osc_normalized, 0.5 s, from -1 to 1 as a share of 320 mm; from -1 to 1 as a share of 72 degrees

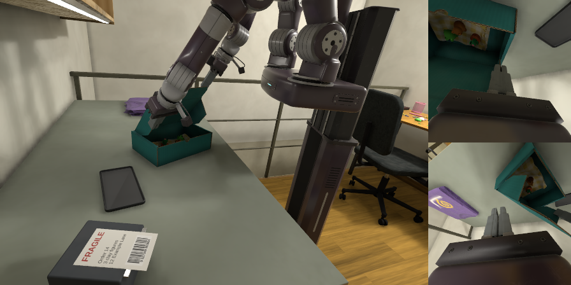R 380 -58 248, 48 -12 -87, -6 98 -17, 6. L 533 167 145, 45 -43 -78, 68 73 -2, 2. Base. Camera 347 888 413, -3 -92 -40, -100 -1 9

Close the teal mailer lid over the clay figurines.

[0.304, 0.004, -0.253, -0.039, 0.091, 0.295, 1.00, 0.001, 0.003, -0.001, 0.000, 0.000, 0.000, 1.00, 0.000, 0.000, 0.000]
